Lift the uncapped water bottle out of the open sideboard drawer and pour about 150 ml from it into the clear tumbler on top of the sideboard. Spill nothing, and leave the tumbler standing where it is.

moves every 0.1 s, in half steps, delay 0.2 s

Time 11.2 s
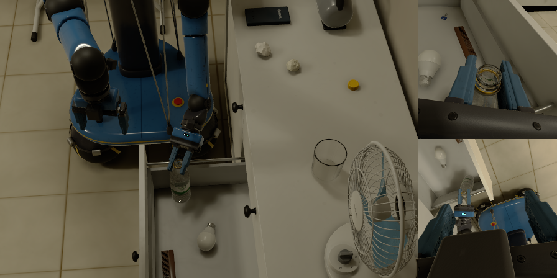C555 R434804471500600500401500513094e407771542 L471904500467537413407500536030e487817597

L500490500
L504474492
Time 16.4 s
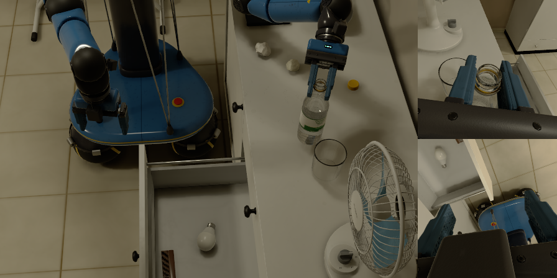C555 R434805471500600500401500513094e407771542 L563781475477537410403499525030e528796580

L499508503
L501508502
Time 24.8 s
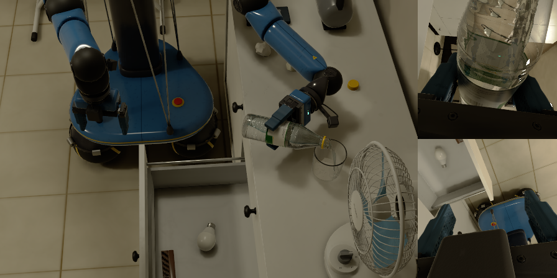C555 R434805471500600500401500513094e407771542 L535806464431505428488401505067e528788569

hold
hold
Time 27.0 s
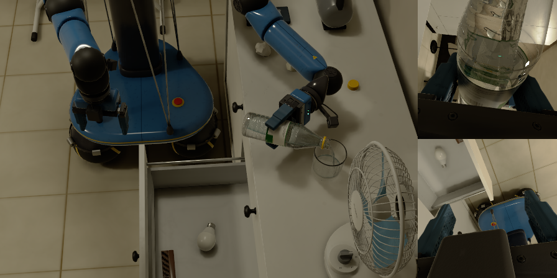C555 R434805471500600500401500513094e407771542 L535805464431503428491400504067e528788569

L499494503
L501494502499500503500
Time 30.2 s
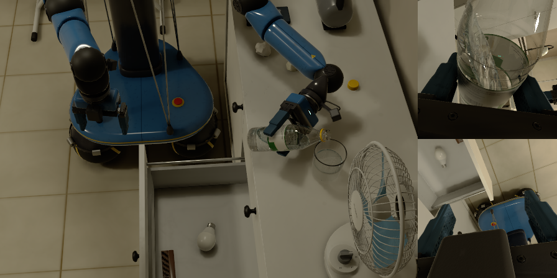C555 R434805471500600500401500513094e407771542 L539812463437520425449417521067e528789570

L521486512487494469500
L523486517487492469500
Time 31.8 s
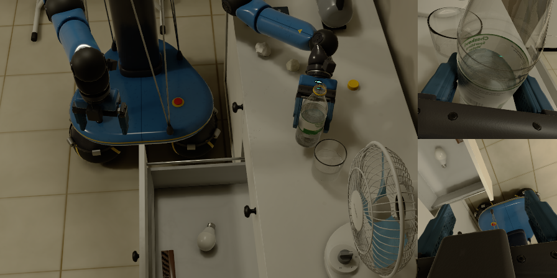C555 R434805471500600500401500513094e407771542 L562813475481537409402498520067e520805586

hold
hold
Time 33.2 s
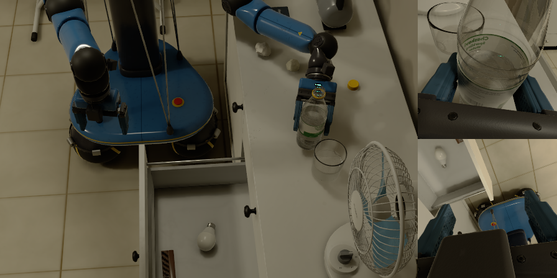C555 R434804471500600500401500513094e407771542 L563815474481537409402500520067e520805586

hold
hold
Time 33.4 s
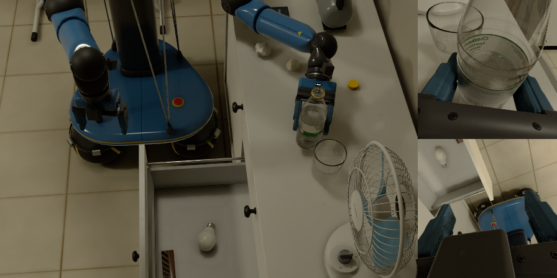C555 R434804471500600500401500513094e407771542 L562815475481537409402500520067e520805587

hold
hold
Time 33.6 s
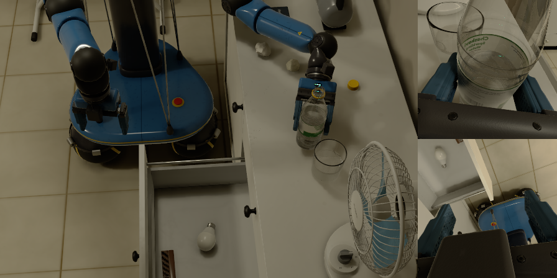C555 R434805471500600500401500513094e407771542 L563815475481537409402500520067e520805587

L500498500500500500528
hold
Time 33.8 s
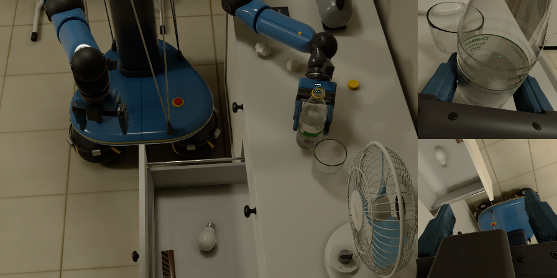C555 R434804471500600500401500513094e407771542 L563815475481537409402500520067e520805587

hold
hold
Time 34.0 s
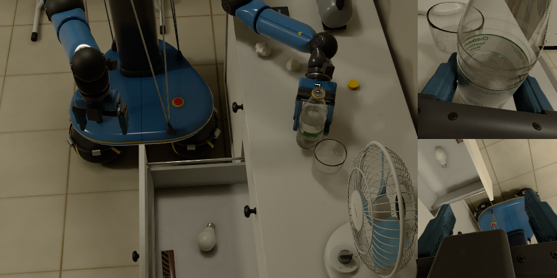C555 R434804471500600500401500513094e407771542 L563815474481537409402500520067e520805587

hold
hold
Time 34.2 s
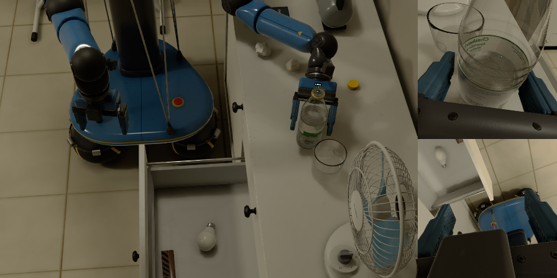C555 R434804471500600500401500513094e407771542 L563815474481537409402500520089e520805586

L501500502
L501500510
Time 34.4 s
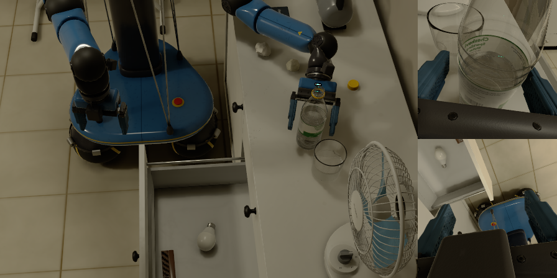C555 R434804471500600500401500513094e407771542 L563815474481537409402500520094e520805586

L503496522
L508492542
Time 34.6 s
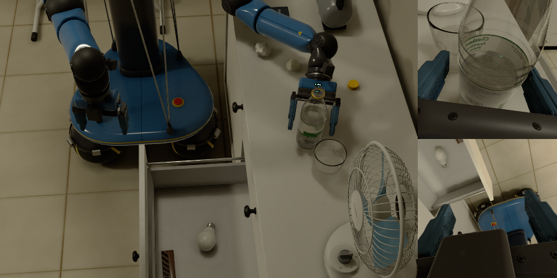C555 R434804471500600500401500513094e407771542 L563815475481537409402500520094e520805586

L513486561
L515480573
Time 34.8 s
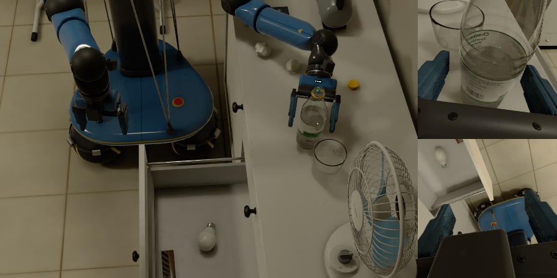C555 R434805471500600500401500513094e407771542 L563814478481537409402500520094e520806588

L514472578
L512470572
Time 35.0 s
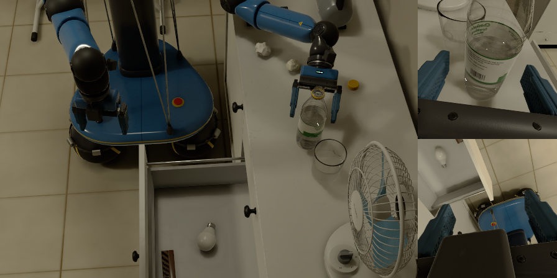C555 R434805471500600500401500513094e407771542 L565813486482537409402500520094e519808592

L510470560
L508474542
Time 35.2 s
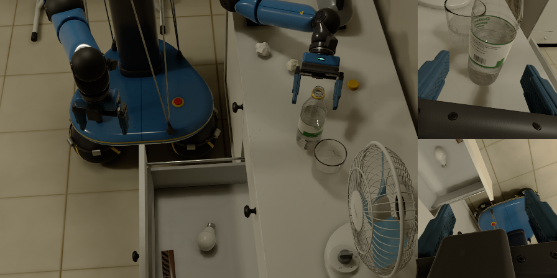C555 R434804471500600500401500513094e407771542 L567810494482537409402500520094e518810596

L507484525
L503492514
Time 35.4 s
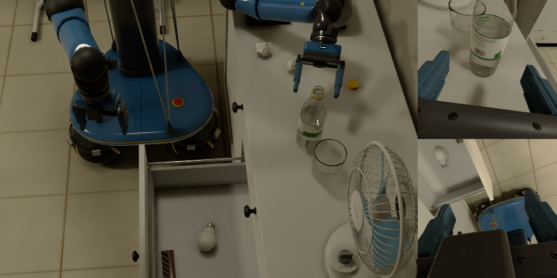C555 R434804471500600500401500513094e407771542 L568806500482537409402500520094e518811599

hold
L500498500
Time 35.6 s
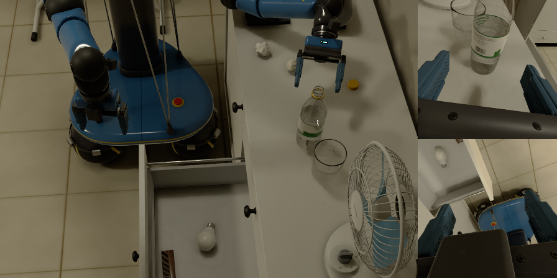C555 R434804471500600500401500513094e407771542 L568805502482537409402500520094e518811600

hold
hold
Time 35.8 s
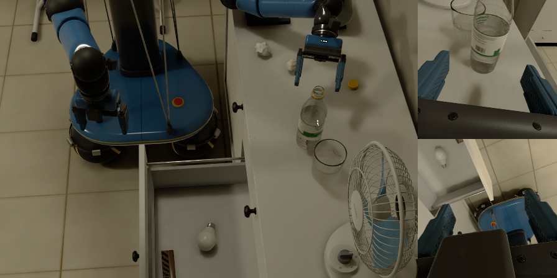C555 R434804471500600500401500513094e407771542 L568805503481537409402500520094e518811601

hold
hold
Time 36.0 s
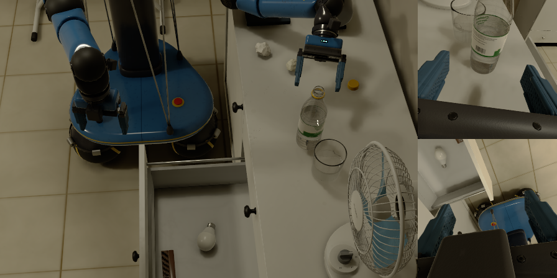C555 R434804471500600500401500513094e407771542 L568805503481537409402500520094e519811600

hold
hold
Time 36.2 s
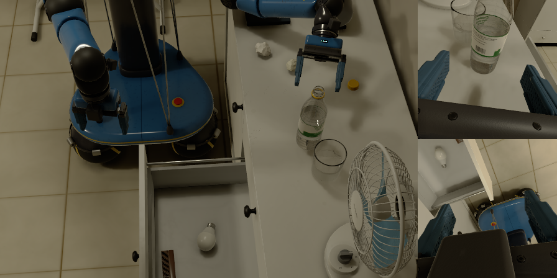C555 R434804471500600500401500513094e407771542 L568805503481537409402500520094e519811600

hold
hold
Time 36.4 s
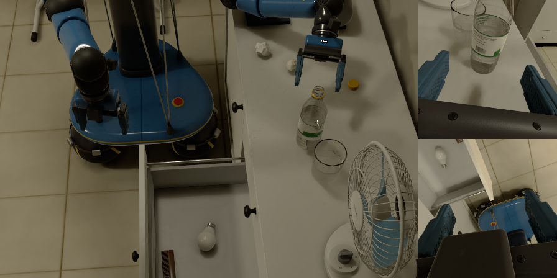C555 R434804471500600500401500513094e407771542 L568805503481537409402500520094e519811600

hold
hold
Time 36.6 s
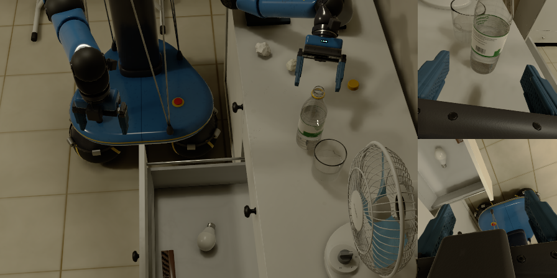C555 R434804471500600500401500513094e407771542 L568805503481537409402500520094e519811600

hold
hold
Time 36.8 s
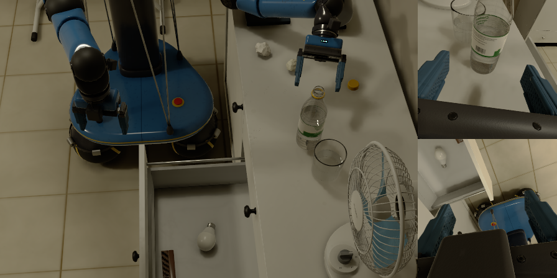C555 R434804471500600500401500513094e407771542 L568805503481537409402500520094e519811600

hold
hold
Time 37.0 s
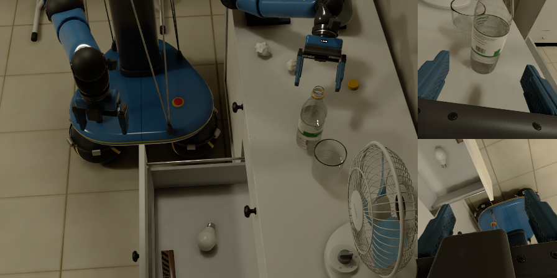C555 R434804471500600500401500513094e407771542 L568805503481537409402500520094e519811600

hold
hold
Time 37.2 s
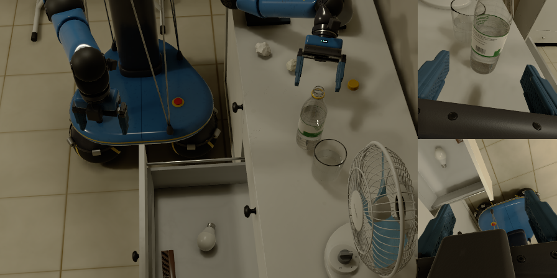C555 R434804471500600500401500513094e407771542 L568805503481537409402500520094e519811600

done
